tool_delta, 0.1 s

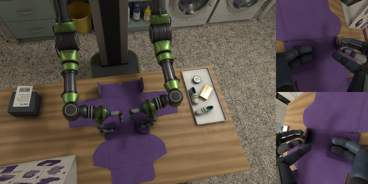R -47 959 254, 68 68 -28, -72 54 -44, 47, tips 0 -33 130, 12 32 131, -12 30 131. L 41 958 268, -55 68 -48, -82 -54 18, 48, tips 0 33 130, 12 -32 130, -12 -31 131. Base. Camera 1010, 5 91 42, 100 -6 0

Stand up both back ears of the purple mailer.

R490503515513501500502t500500500i500500500m500505501 L491497514487501500502t500500499i500500500m500495500 B500500500
